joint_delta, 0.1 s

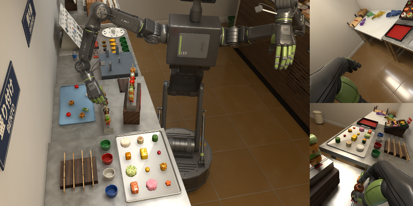R joints -27 125 -43 100 41 45 74, 317 -457 141, -11 40 -91, 96 27 0, 10, tips 15 29 125, 15 63 126, 7 44 68, -10 41 61, -21 40 55. L joints 132 51 -86 85 92 -98 35, 483 289 553, 0 0 -100, -100 0 0, 96, tips 15 12 123, 21 -106 124, 4 -106 125, -13 -107 122, -28 -104 102. Torso joints 465. Base. Camera 1566 -160 1161, -78 -2 -63, -5 100 3

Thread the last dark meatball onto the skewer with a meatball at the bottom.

R468458534482491475488490t501505499i501495499m500500500r500500500l501500501 B500500500
